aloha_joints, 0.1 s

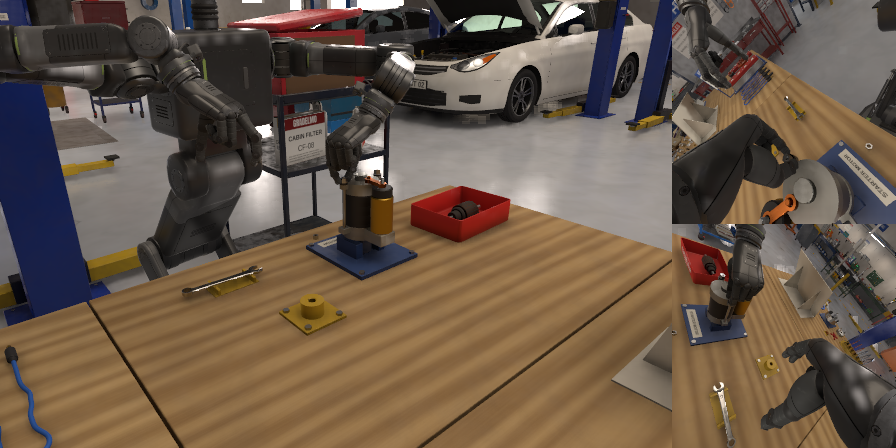R joints 127 73 -115 126 -91 58 -156, 402 -246 1082, 0 0 -100, 86 50 0, 92, tips 15 -7 124, 24 100 125, 6 100 125, -10 40 66, -22 39 59. L joints 89 25 -90 82 121 -65 -58, 456 1 994, -1 -3 -100, 30 95 -3, 3, tips 21 -34 124, 16 -59 126, 7 -45 63, -10 -43 56, -22 -42 51. Torso joints 323. Base. Camera 1147 -740 1312, -64 66 -39, 72 69 -2
[1.562, 0.441, -1.579, 1.434, 2.105, -1.141, -1.008, 0.03, 0.021, -0.034, 0.124, 0.016, -0.059, 0.126, 0.007, -0.045, 0.063, -0.010, -0.043, 0.056, -0.022, -0.042, 0.051, 2.213, 1.279, -2.004, 2.195, -1.589, 1.005, -2.715, 0.96, 0.015, -0.007, 0.124, 0.024, 0.100, 0.125, 0.006, 0.100, 0.125, -0.010, 0.040, 0.066, -0.022, 0.039, 0.059, 0.323, 0.000, 0.000, 0.000]

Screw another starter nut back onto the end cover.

[1.589, 0.440, -1.562, 1.435, 2.113, -1.169, -0.986, 0.06, 0.020, -0.031, 0.124, 0.016, -0.060, 0.126, 0.007, -0.044, 0.064, -0.010, -0.043, 0.055, -0.021, -0.042, 0.051, 2.214, 1.279, -2.004, 2.196, -1.589, 1.005, -2.715, 0.96, 0.015, -0.007, 0.124, 0.024, 0.100, 0.125, 0.006, 0.100, 0.125, -0.010, 0.040, 0.065, -0.021, 0.039, 0.060, 0.323, 0.000, 0.000, 0.000]
